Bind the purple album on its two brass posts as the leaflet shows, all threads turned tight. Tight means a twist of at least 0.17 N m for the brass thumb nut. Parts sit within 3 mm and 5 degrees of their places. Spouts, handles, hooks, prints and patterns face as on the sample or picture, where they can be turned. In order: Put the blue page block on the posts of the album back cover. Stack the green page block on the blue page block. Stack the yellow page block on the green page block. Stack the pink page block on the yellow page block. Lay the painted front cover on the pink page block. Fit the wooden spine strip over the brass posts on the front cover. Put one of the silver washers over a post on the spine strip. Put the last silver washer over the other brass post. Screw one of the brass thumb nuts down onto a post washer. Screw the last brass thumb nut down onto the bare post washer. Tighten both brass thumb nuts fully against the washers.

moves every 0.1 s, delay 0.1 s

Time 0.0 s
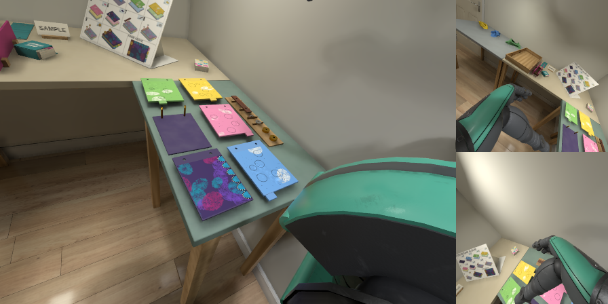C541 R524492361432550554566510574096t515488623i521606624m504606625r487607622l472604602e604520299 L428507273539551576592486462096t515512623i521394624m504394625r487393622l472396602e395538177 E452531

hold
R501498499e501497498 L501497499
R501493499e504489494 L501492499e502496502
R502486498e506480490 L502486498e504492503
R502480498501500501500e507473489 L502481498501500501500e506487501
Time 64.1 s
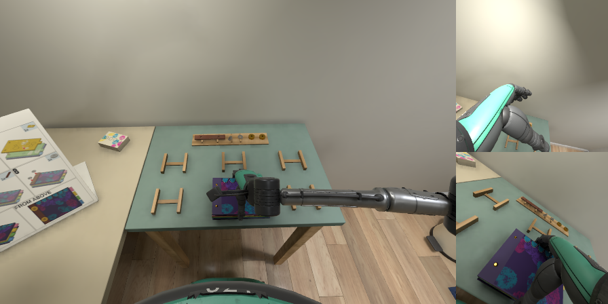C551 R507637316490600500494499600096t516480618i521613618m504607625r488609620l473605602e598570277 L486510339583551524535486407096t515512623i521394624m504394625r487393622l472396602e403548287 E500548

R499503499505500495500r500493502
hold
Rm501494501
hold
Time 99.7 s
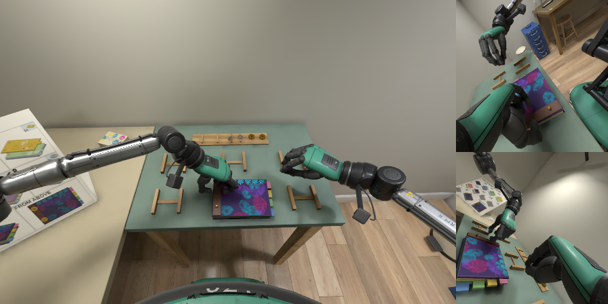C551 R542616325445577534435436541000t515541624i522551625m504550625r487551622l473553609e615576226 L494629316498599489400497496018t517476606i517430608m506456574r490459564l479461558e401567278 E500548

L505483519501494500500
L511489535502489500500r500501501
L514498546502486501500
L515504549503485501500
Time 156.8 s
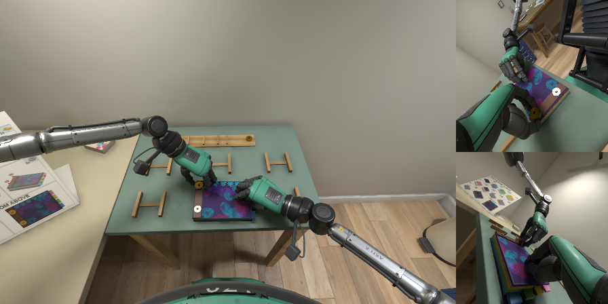C551 R509634313445576535436435540000t514548622i523553627m504551626r487547622l473549609e602591226 L479630323499600500400499508025t515474625i524433625m506434625r490459564l478460557e395551280 E500548

L500500501501459499500r500501501l500500502
L501500501500462499500r500501501e488498487
L501500500500463499500l501500501e489514482
L500500500500463499500r500500501e492527478
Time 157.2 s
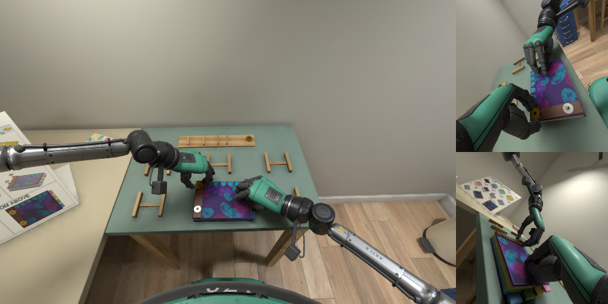C551 R509634313445576535436435540000t514549622i523553627m504551626r487547622l473549609e602591226 L479630323500600499414499449025t515474625i524433625m506434625r490460565l478460559e390551274 E500548

L499500500500459500500r500500501e497537477
L499500501500451501500
L499501502501444501500
L500499502502441500500
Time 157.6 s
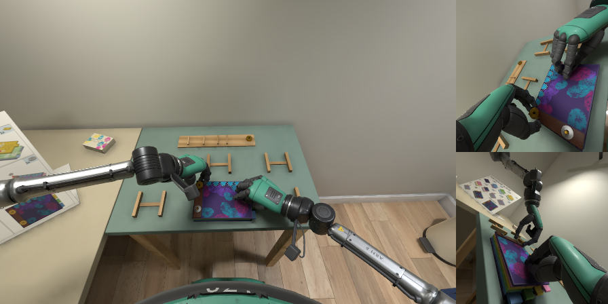C551 R509634313445576535436435540000t514549622i523553627m504551626r487547622l473549609e602591226 L479630323500600499457499410025t515474625i524433625m506434625r490460566l479460559e391565268 E500548

L499499501501441500500
L499500500501441501500
L500500500500452502500
L501501499500473501500t501499500
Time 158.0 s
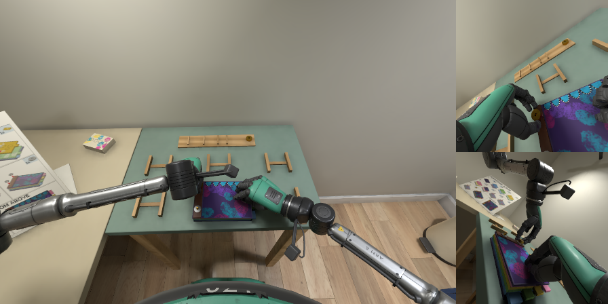C551 R509634313445576535436435540000t514549622i523553627m504551626r487547622l473549609e602591226 L478629323501600500533500406026t514474625i524433625m506434625r490460566l479460559e405579271 E500548

hold
hold
hold
hold
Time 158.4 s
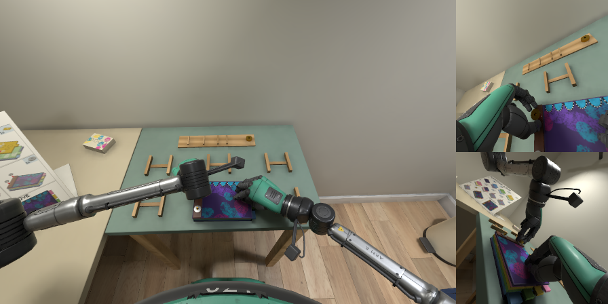C551 R509634313445576535436435540000t514549622i523553627m504551626r487547622l473549609e602591226 L478629323501600501540500409025t515474625i524433625m506434625r490460566l479460559e407580271 E500548

L501501501t500496500i500503500m500502500
L501502501t500494500i500505500m500504500
Lt500494500i500505500m500505500
L500501501499504500500t500499499i500506500m500505500
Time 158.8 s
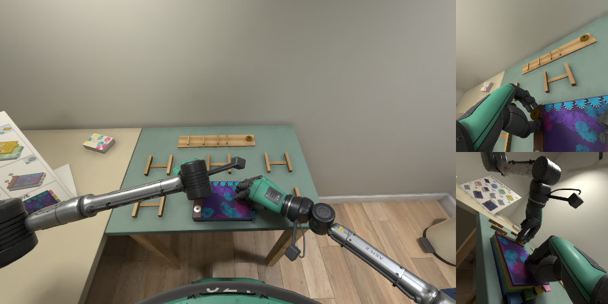C551 R509634313445576535436435540000t514549622i523553627m504551626r487547622l473549609e602591226 L479630323501600500540500408019t515471625i524437626m506437625r490460566l479460559e407581271 E500548

L500501502499523500500i500501500m500505500
L499501502500543500500t501494498i499503499m500501499e465473491
L500501501500555500500t501485497i499504499m500502499r500500498l500500499
L500501501500558500500t501479495i499507498m500504498r500500497l500500497
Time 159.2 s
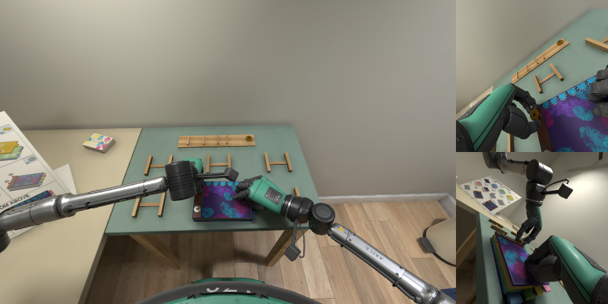C551 R509634313445576535436435540000t514549622i523553627m504551626r487547622l473549609e602591226 L479630323499600500481500402017t516471625i524438626m506439625r490460565l479460559e397572269 E500548

L500501502499558499500t500478494i499509497m500507497
L500501502499556499500t500480494r500500497e482464504
L501501503500549499500i498510497r500500497l501499498e492461515
L501500503500541499500l501499498e500462521
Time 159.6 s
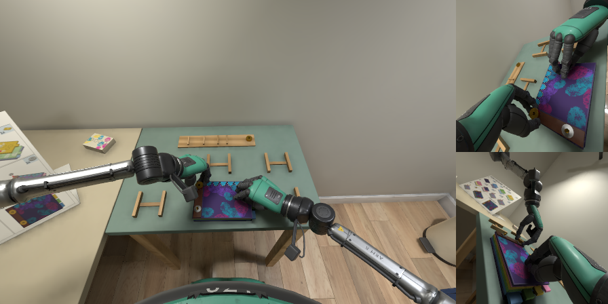C551 R509634313445576535436435540000t514549622i523553627m504551626r487547622l473549609e602591226 L479630323499600500424499435015t515469625i524438626m506439625r490460562l479460556e389558270 E500548

L500500503499537499500i498509497r500500497l500499498e506466523
L500501503499536499500
L500501503500536499500r500499497l500500498
L501501503500537500500
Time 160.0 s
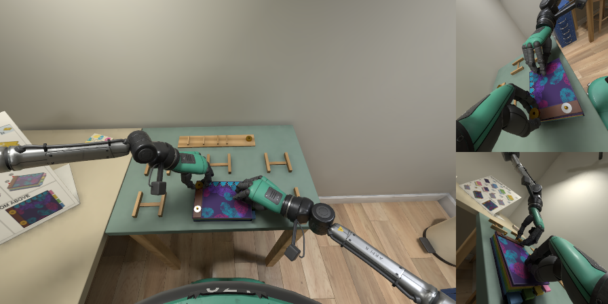C551 R509634313445576535436435540000t514549622i523553627m504551626r487547622l473549609e602591226 L479630323500600500402500480016t515469625i524438626m506439625r490459559l479459554e392550277 E500548

L502501502499543500500r500499498l500499498
L502500502499551500500
L502500501499557499500t500482494r499499498l500499498e536510527
L502500501499558499500
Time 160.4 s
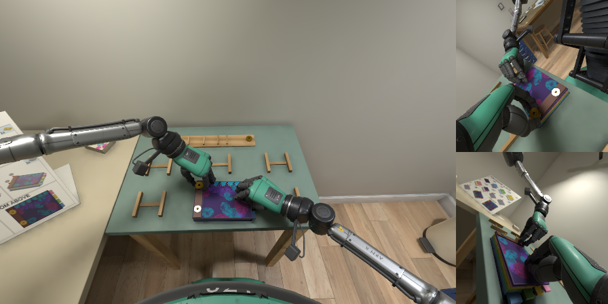C551 R509634313445576535436435540000t514549622i523553627m504551626r487547622l473549609e602591226 L479630323500600501411499546015t516469625i524438626m506439625r490458557l478458552e402554285 E500548

L502500500499559500500
L502500500499559500500e548499526
L502500499499559501500
L501499499499558501500
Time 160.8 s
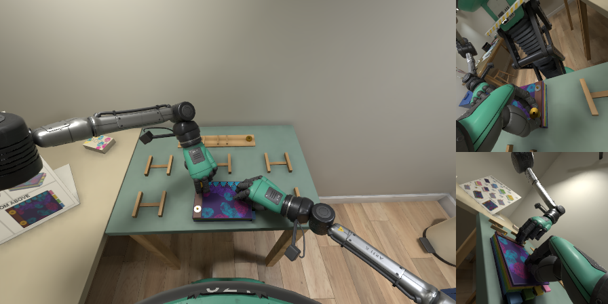C551 R509634313445576535436435540000t514549622i523553627m504551626r487547622l473549609e602591226 L480630323501600501473500596015t515469625i524438626m506439625r490458556l478458551e420554295 E500548

L501499499499558501500e538494513
L500499499499559501500
L500499499500559501500e526488509
L499499500500559501500
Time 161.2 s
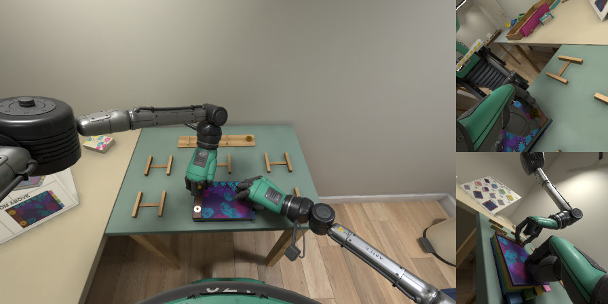C551 R509634313445576535436435540000t514549622i523553627m504551626r487547622l473549609e602591226 L480630322501600501551499586015t515469625i524438626m506439625r490458556l478458551e433551299 E500548

L499499500499545501500
L499499500499522501500
hold
hold
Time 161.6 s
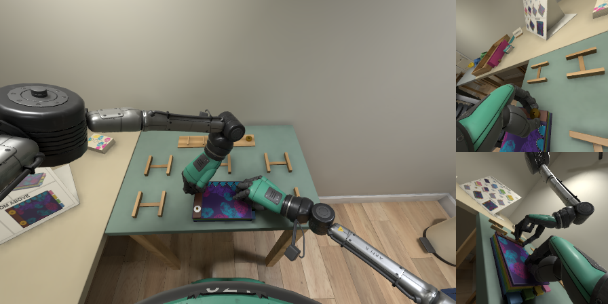C551 R509634313445576535436435540000t514549622i523553627m504551626r487547622l473549609e602591226 L479630322501600500581500558015t515469625i524438626m506439625r490458556l478458551e435549300 E500548

L500498500t500487496i498507498m500505498r500499500
L500498500500496500500t500496499i500502499m500502499r500499500
L500498500500477500500t500501500i500499500m500499500r500501500
L501499501500456500500t500501500i500499500m500499500r500501500e492507497
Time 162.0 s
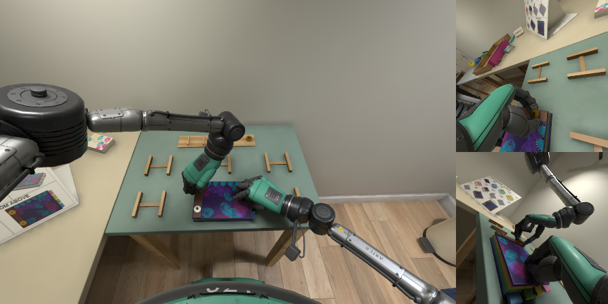C551 R509634313445576535436435540000t514549622i523553627m504551626r487547622l473549609e602591226 L479630322501600500574499568018t514470625i525437626m506438625r490458556l478458551e434550300 E500548

L501499501500444500500t500502500i500498500m500498500
L501500502500442500500t501502500i500498500m500497500
L500501502500442500500t501504500i500496500m500496500e470508490
L500501502500442500500i500497500
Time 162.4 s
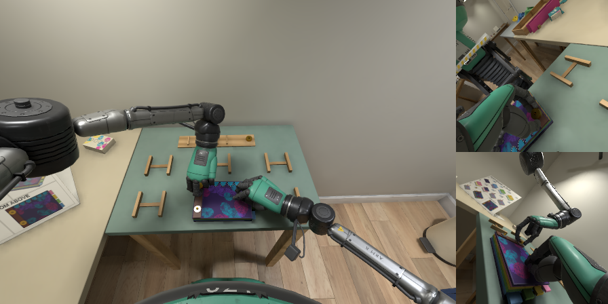C551 R509634313445576535436435540000t514549622i523553627m504551626r487547622l473549609e602591226 L480630322500600500503500600023t515473625i525434626m506435625r490458556l478458551e426554297 E500548

L500501501500442499500t500502500m500499500l500500501e458503484
L500501501500442499500t500499500i499500500r500501504l500500503
L500501502500442499500l500501503
L499501502501442500500m500499500r500501507l501502505e454496472
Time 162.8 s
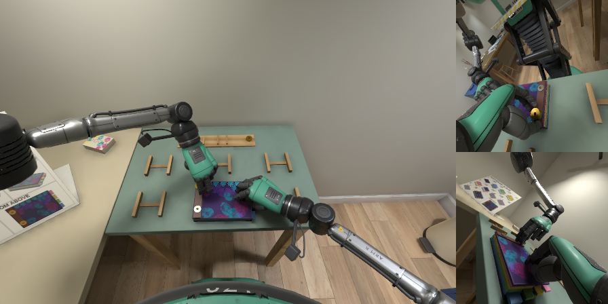C551 R509634313445576535436435540000t514549622i523553627m504551626r487547622l473549609e602591226 L480630323500600500429500570026t515474625i524433626m506434625r490459559l478458553e409555289 E500548

L499500502501442500500l500501503
L499500501501443499500r500500503l501503504
L499500501501450499500r500500502l501502503e472489478
L499500500501458499500r500500502l501501503
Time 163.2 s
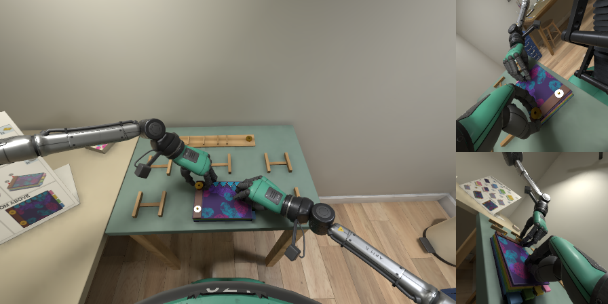C551 R509634313445576535436435540000t514549622i523553627m504551626r487547622l473549609e602591226 L479630324499600500400499500026t515474625i524433626m506433625r490460563l479462558e394551279 E500548

L500500500501462499500r500500502
L501500499500463499500r500500502e488506484
L502500500500463499500e491522480
L500501500500462500500e495533478
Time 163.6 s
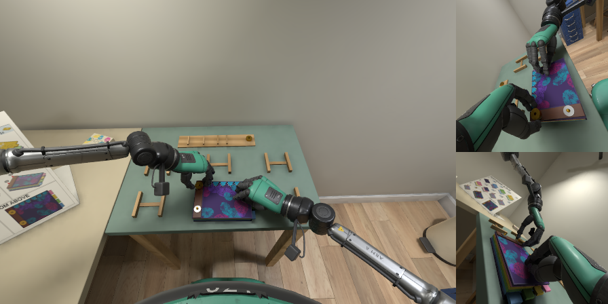C551 R509634313445576535436435540000t514549622i523553627m504551626r487547622l473549609e602591226 L479630323500600499414500450026t515474625i524433626m506433625r490460566l479461559e389553273 E500548

L499500501500456500500e501541477
L499500501500448501500
L499500501501443501500
L500499501502442501500
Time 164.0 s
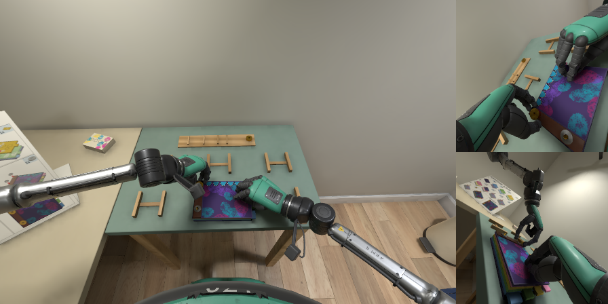C551 R509634313445576535436435540000t514549622i523553627m504551626r487547622l473549609e602591226 L479629323500600499465499406026t515474625i524433626m506433625r490460566l479461559e392568267 E500548

L500500500501441501500
L500500500500443501500
L500500500500460501500
L500500500500482501500
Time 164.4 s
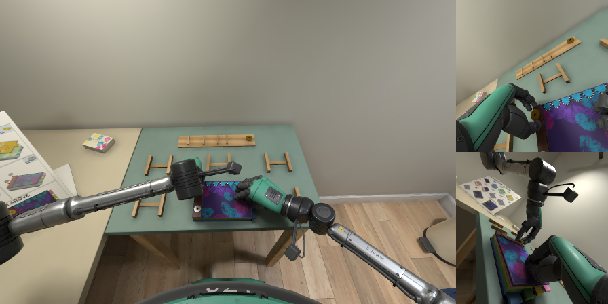C551 R509634313445576535436435540000t514549622i523553627m504551626r487547622l473549609e602590226 L478629323501600500539500408026t514474625i524433626m506433625r490460566l479461559e406581270 E500548

L500501500t501499499
hold
Lt501498499i500503499m500501500
L500501500t500499500i500507499m500505500
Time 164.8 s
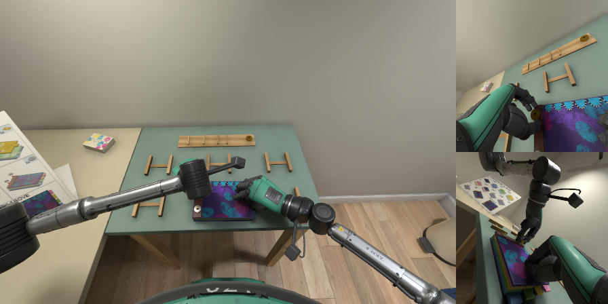C551 R509634313445576535436435540000t514549622i523553627m504551626r487547622l473549609e602591226 L479629323501600500540500408025t515474624i524433626m506433625r490460566l479461559e408582270 E500548

L500502500t500501500i500506500
Li500504500m500505500
L501501500500501500500i500499500m500505500
L501501501499518500500m500505500
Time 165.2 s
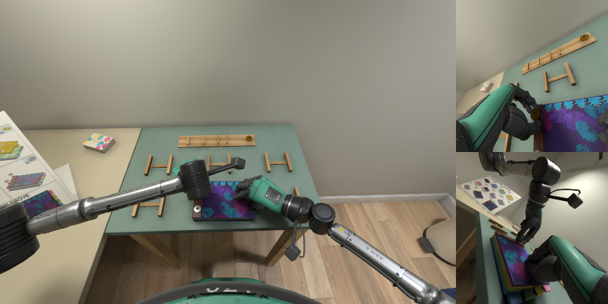C551 R509634313445576535436435540000t514549622i523553627m504551626r487547622l473549609e602590226 L479630323500600500540500408021t515474624i524438626m506439625r490460566l479461559e408582270 E500548

L500501502499540500500t500499500i500502500m500501500
L500501502500554500500t501492499i499506499m500503498r500500499l500500499e459466489
L500501501500557499500t501485497i499509498m500505497r500500497l500500497
L501500500499557499500t501484496i498510497m500506497l501500497
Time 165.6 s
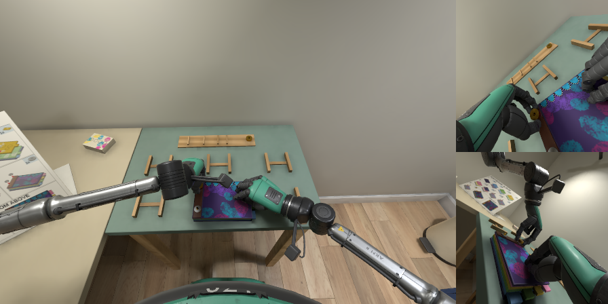C551 R509634313445576535436435540000t514549622i523553627m504551626r487547622l473549609e602591226 L479630323499600500475500403017t516472624i524438626m506441625r490460565l479461558e394571267 E500548

L501500500499556499500r500500497e480466502
L501500501499552499500t501485496i498511497m500508497r500500497l501499497
L501500502499546499500
L500500502499542499500r500500497
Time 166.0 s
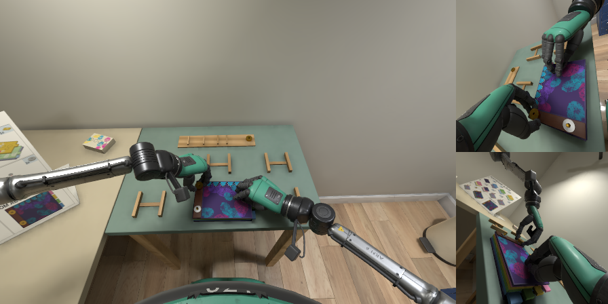C551 R509634313445576535436435540000t514549622i523553627m504551626r487547622l473549609e602591226 L479630323499600500417499444016t516471624i524439626m506441625r490460561l479460555e389559269 E500548

L500500501500542499500t500484495r500500497l500500498
L501500501500543499500
L501500501499545500500
L501500501499550500500i498511496r500499498l500499499
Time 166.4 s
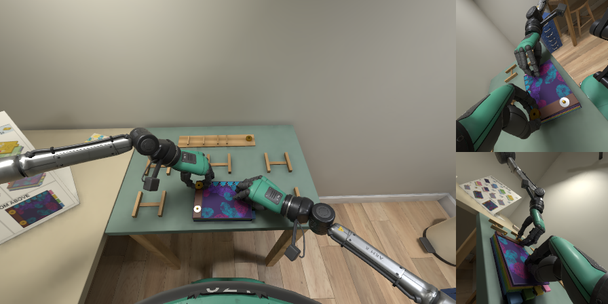C551 R509634313445576535436435540000t514549622i523553627m504551626r487547622l473549609e602591226 L480630323499600501400499510015t516471624i524439626m506442625r490460559l479460553e394558276 E500548

L501500500499555500500e534505529
L501500500499558500500
L501500500499559500500m500506497r499499499l500499499
L501499500499559500500e546499529
